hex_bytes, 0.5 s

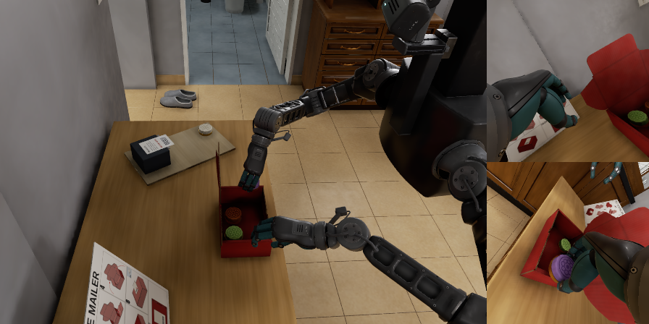R 61 902 926, -27 96 5, -15 1 -99, 47, tips 14 12 124, 21 77 125, 4 70 126, -13 69 122. L 94 783 597, -51 84 19, 84 53 -8, 39, tips 15 -20 124, 21 -74 125, 4 -74 125, -12 -75 122. Base. Camera 1017, 3 66 75, 100 -5 0

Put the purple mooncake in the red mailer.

9B1D9B8677C7800757AA68168077F7800800800800800800800800800800800800800800800963800800800800800800800800800800800800800800800
